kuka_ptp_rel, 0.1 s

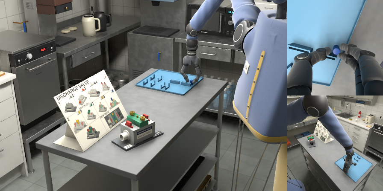R joints 20 118 -84 99 -27 18 -73, 164 -962 38, 0 0 -100, -92 40 0, 24, tips 0 -24 176, 15 23 178, -15 22 178. Torso joints 821. Base. Camera 775 1456 1025, -11 -91 -40, -99 13 -2

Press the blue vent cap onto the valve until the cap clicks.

GRIP(23.5)
